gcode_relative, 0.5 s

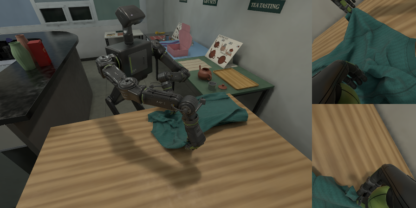R 674 -204 921, -34 2 -94, 94 -5 -34, 0, tips 15 38 125, 21 51 125, 5 50 126, -12 47 122, -28 49 110. L 414 -38 867, -7 3 -100, -95 30 8, 47, tips 15 -16 124, 21 -78 125, 4 -78 125, -12 -76 122, -28 -78 110. Base. Camera 841 -605 1488, -54 56 -63, 73 68 -3

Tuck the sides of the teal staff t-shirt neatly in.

T1 G91 G1 X0.0 Y0.0 Z0.0 A0.0 B0.0 C0.0 S0.5
T2 G91 G1 X15.5 Y-6.1 Z29.4 A1.3 B3.9 C2.1 S54.9
T2 M100 (ring) -0.1 -4.0 -0.6
T2 M100 (little) 0.7 -1.4 0.1
